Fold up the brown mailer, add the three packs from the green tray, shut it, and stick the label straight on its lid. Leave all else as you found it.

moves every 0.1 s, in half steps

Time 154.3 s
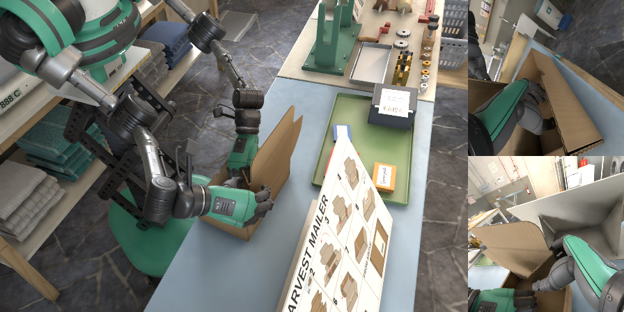C546 R499656372540558571585504448045t514502625i521561624m504562624r488559622l473561609e426646424 L495692405527594481552503586042t515482624i521425626m504424625r488425621l473422609e469641512

R502502503 Li501491501
Rl500499500
R501502502m500499500e506496508 Li501491501
R502502503t501502500i500499500r500499500l500499500 Lt501502501i501491500
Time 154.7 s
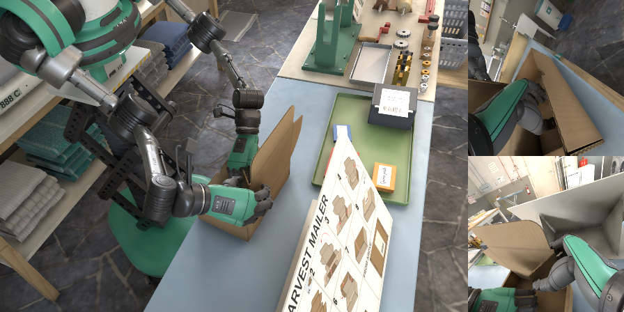C546 R499656372540558571585504448043t514504625i521561624m504562624r488559622l473561609e427646425 L495692405527594481552503586042t515482624i521425626m504424625r488425621l473422609e469641512

R502500503
R501502502m500499500l500499500
R501502502t501502500i500499500r500499500l500499500 Lt501502500
Rt501502500i500499500m500498500r500498500l500498500 Li501496500
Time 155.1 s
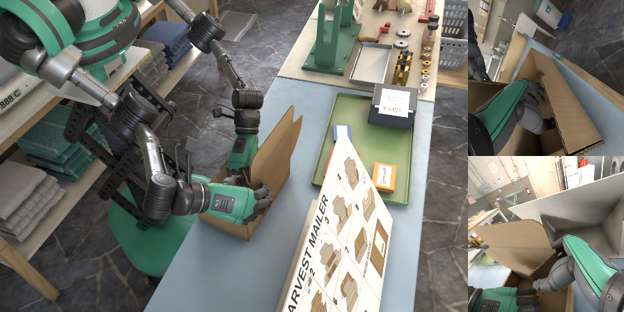C546 R499656373541558571585504448041t514505625i521560624m504561624r488558622l473560609e427646426 L495692405528594481551502586044t515482625i521421625m504424625r488425621l473422609e469640512

R502502503t501502500i500498500 Li501497501
Rt501503500i500497500m500498500r500498499l500498500
R502500503t501505500i500497500m500498500r500498499l500498500 Lt500497499i500499500m500501499
Rt501507500i500496499m500496500r500498499l500497500 Lt501491499i500503500m500502500
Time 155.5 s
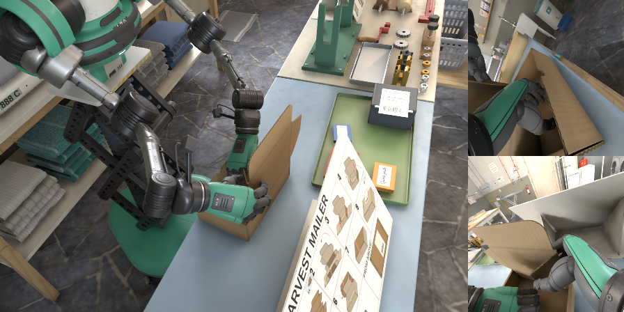C546 R499656374540558571585504448037t514507625i521557625m504559624r487557622l473557609e427646427 L495692405527594481552502586044t515483624i521422626m504425625r488425621l473422609e469641512

R501502502t502509500i499494499m500495500l500496500 Lt501487498i500506499m500503499
R501502502t502515498i499488498m500490499l500492500 Lt501486498i500507500m500503500
R501500502t501516498i499487498m500489499r500498499 Lt501494499
R501500502t501515497i500487497m500489498r500499500 Lt500502500i500505500m500499500
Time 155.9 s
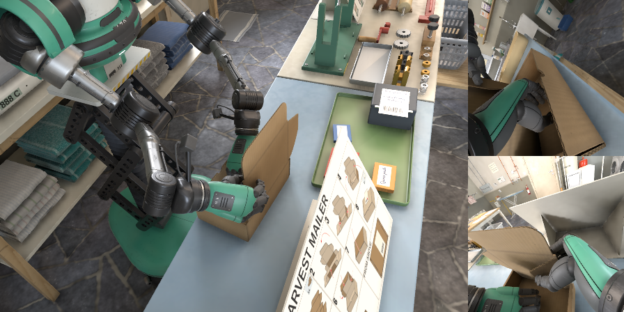C546 R499656374541558571585504448017t515518624i520549624m504550624r488555621l472551610e427646427 L494692405527594480552503586028t516469622i520424625m504428625r488425621l473422609e469641512

R501502502t500513498i499490497m501491498l502497499 Lt499513502i501501500m500497500
R501502502t500513498i499492497l501499500
Rt500512498m501495498r500499500
Rt500515497i500493497m500495497 Lt500507501
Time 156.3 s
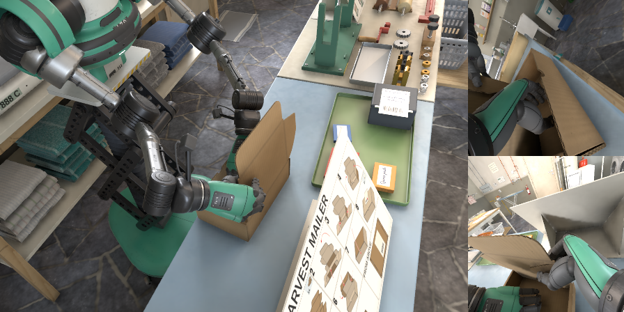C546 R499656375541558571585504448006t515524624i520543623m505545624r487554621l473548609e427647427 L494692405527594480552503586038t514478624i521424625m504425625r488425621l473422609e469641512

Rt500517496r500498499 Lt501507501i501502501
Rt499509499i500498499m500497499r500499500 Lt501507501
R503500500501502502500t500505499m500499499e508494507
R503500500502504503500t500500499i499500500m501500500r500501500e514488512 Lt502504500
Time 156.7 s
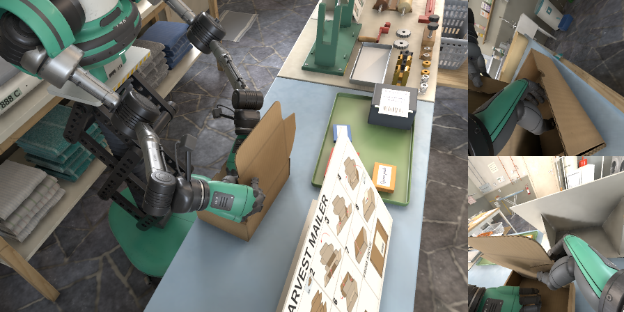C546 R498656375541557571585504448006t515523624i521543623m504546625r487553621l473548609e427646428 L494692405527594480552503586043t514482624i521424626m504425625r488425621l473422609e469641512

R503498500504504505500t500499500i500501501m500501500r500502500l500501500e517486512
R503498500504504505500t501499500i500502501m500501500r500503500l500502500e516486511
R502496499t501499500i500502501m500502500r500503500 Li500502500
R503492500500500500500t501498500i500503501m501503500r500504500l500502500
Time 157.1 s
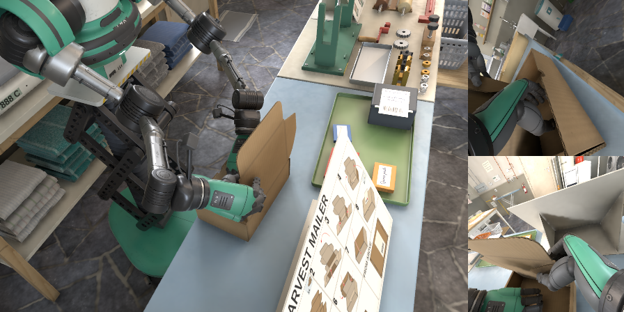C546 R499656375541557571584508446012t514521624i521546624m504548625r487555621l473550610e430643430 L495692405527594480552503586044t515484624i521424626m504425625r488425621l473422609e469641512

R503488500498498497500t501494500i501515501m500515501r500509500l499514501 Lt502501501i500503500
R503484500496496495500t502490500i500529499m500527499r500515501l501524499e494504492
R503480500498496497500t502485500i499536497m500525500r500518501l500522500 Lt502500501
R502476499499498498500t502487500i499522499l501515499
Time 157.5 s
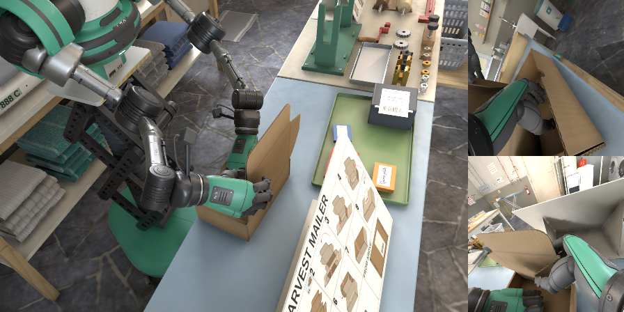C546 R499652375541557571585504448047t515510624i522572624m504572625r487570622l473571610e430644429 L495692405527594481552503586044t514483625i521424626m504425625r488425621l473422609e469641512

R503472498t501491499i499506501r500507500l500508500e514484499 Lt502500500
R505470496i500497502e520478503 Li501504500
R502472493t500502500e515480496 Lt503499500
R495478486t499507501e509486488
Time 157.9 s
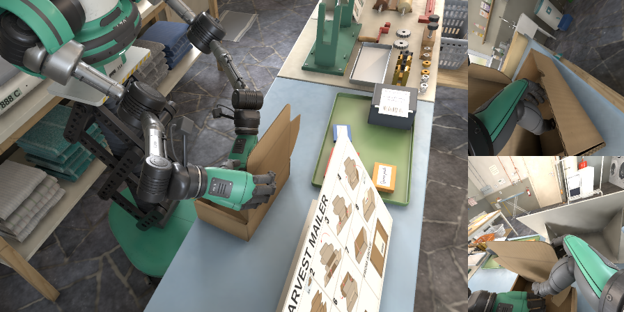C546 R499645374541557571585504448061t516501623i521578625m504577625r487577622l473579610e433640428 L495692405527594481552503586044t515483625i521424626m504425625r488425621l473422609e469641512

R488484474t499509501i500499500e503490478 Li501505499
R480486460t499508501 Lt502499500
R472488446t500506500 Lt502498500
R464492437t500505500
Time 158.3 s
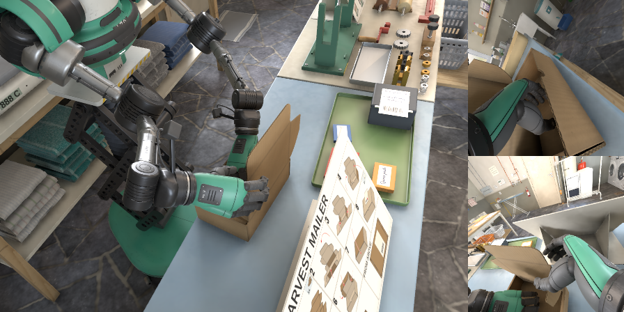C546 R495642368541557571585504448052t515510624i521577625m504577625r487577622l473579610e432638421 L495692405528594481551502586043t515483625i521424625m504425625r488425621l473422609e469640511

R470494447t500505500
R486498475t500505500 Li500505500
R500502493t500503500e494504492
Re495506496 Lt502497500
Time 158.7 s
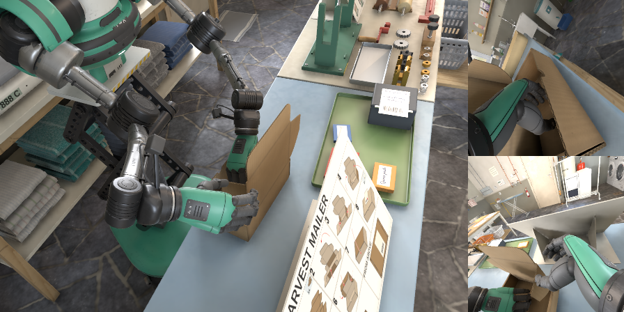C546 R490641360541557571585504448046t515516624i521577625m504577625r487577622l473579610e430637415 L495692405528594481551502586043t515483625i521424625m504425625r488425621l473422609e469641511

Lt503497499
hold
R481504512t500502500i500499500m500499500r500499500l500499499 L503500510503498500500t503503500i500499500m500494501r500494500l500495500
R445512534t500509499i500496500m500498500 L500470517504496499500t502511500i500491500m500488500r500488500l500489500
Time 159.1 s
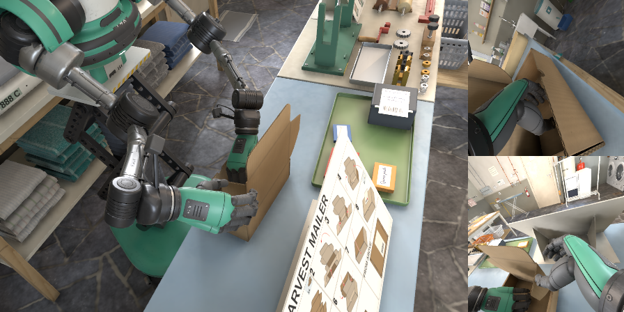C546 R488642360541557571585504448045t515517624i521577625m504577625r487577622l473579609e430639416 L495692405527594482551502586042t517481624i521425625m504424625r488423621l472421609e469641512

R435508547494494499500t500503500i500499500m500499500l500499500 L490434520t500519500i500482500m500484500r500484500l500487499
R451494545485484496500t500509499i500495500m500497500r500499500e477530520 L477410523500500500500t498520500i500480500m500483500r500483500l500487497
R475484534478476494500t500496500i500501500m499500500e470526497 L478410524500498503500t498517500i500482500m500483500r500483500l500488495
R493480523475474494500e467524480 L492422526499488508500t499514498i500489499m500485500r500489500l500490495
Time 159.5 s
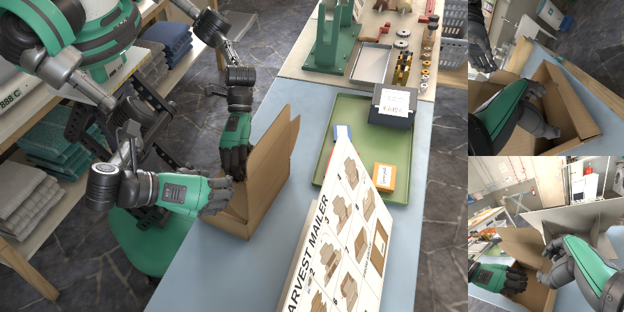C546 R478641369536564568590496456035t515524624i521573625m504574625r487576622l473578609e425646421 L491675410528594482550502587087t516504625i521402626m504403626r487402622l472404606e473639519

R502480519475474494500m500501500e467520473 L506442528498480514500i500492499r500493500l500493496
R505478519477474493500e466516468 L520460530497474520500t500504499r500495500l499494497
R506478521477474493500e465514467 L526468531496470521500l499494497e510498530
R503480520475474494500e463512465 L526470531495470519500
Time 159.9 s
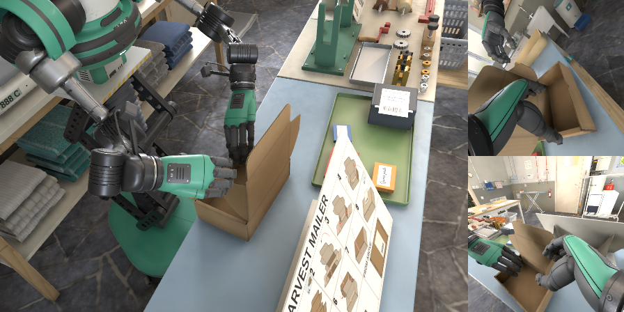C546 R478637373528573562595487473042t515518624i521575625m504575625r487576622l473578609e418650414 L494666416520597484534509593096t515513623i521395624m504394625r487394622l473399604e476639526

R503484520474476492500e463508465 L526470531496470518500
R503488520476476491500e463506465 L525472529497470520500
R503492520477474493500e462504463 L525472529497472520500
R503496520477474493500e474500472 L526474531496472518500
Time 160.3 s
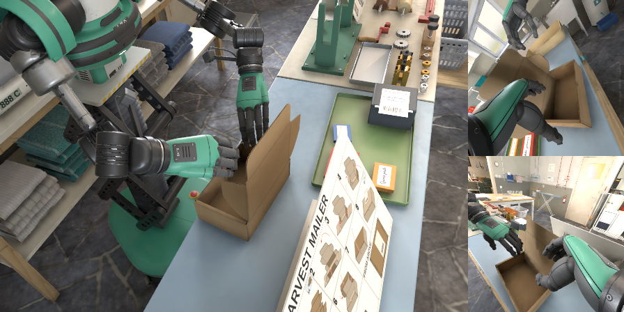C546 R479634377520585549598478499043t515518624i521575625m504575625r487576622l473578609e409651406 L499659423508598484508516598096t515512623i521395624m504394625r487393622l472395602e477640531

R503498520474476492500e480498480 L526472531496470518500
R503496520474476492500e472498473 L526472531496470518500
R503498520475476494500e466494465 L526472531495470519500
R503500520477474493500e471492469 L526472531495470519500
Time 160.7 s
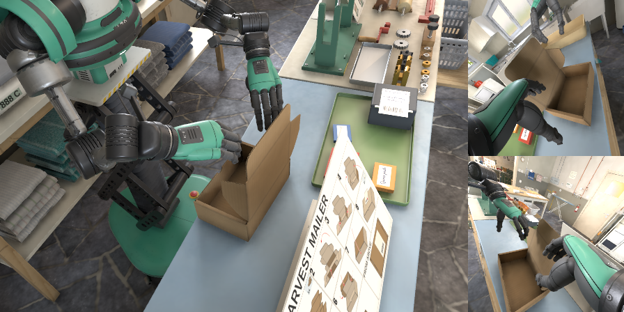C546 R480634381516592535594475522043t515518624i521575625m504575625r487576622l473578609e403650400 L505653430498598481482519597096t515512623i521395624m504394625r487393622l472395602e477641537

R501500522476474491500e473490471 L526472531496470518500
R501502522474476492500e479492476 L524474532497470520500
R501508522475476494500e480494480 L523472530497472520500
R501520522477474493500e473496481 L527474529496472518500
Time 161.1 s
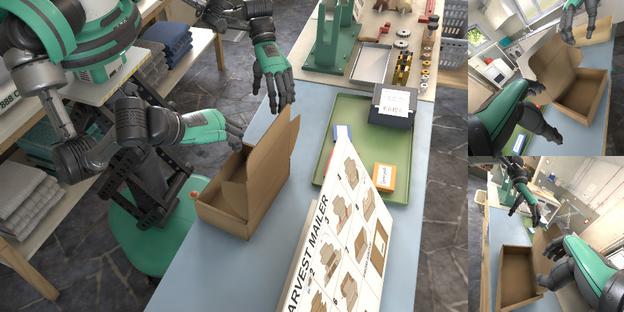C546 R480635385516596521588476541043t515518624i521575625m504575625r487576622l473578609e398649394 L509647436490597477461518590096t515512623i521395624m504394625r487393622l472395602e477641541

R500540520477474493500e471504492 L531480521496470518500
R500558520475476494500 L537494512497470520500
R501570522474476492500 L548510494496472518500
R501578522474474492500 L559528472496472518500
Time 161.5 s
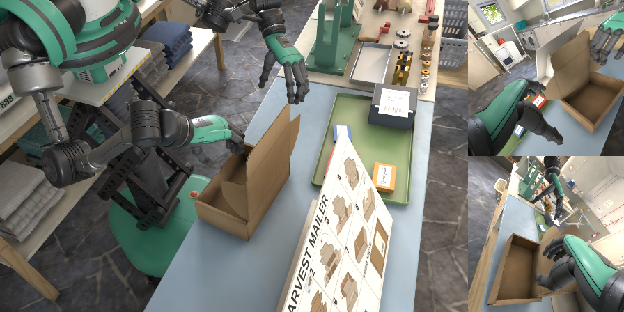C546 R480645389518598505577482561043t515518624i521575625m504575625r487576622l473578609e392651394 L516644439482594470440513579096t515512623i521395624m504394625r487393622l472395602e477640540

R500582520475474494500 L569542458498474517500
R500582520475476494500 L570552450498478514500
R502584519477476493500 L569556445497478512500
R505586516480478493500e476518521 L568556444497478512500
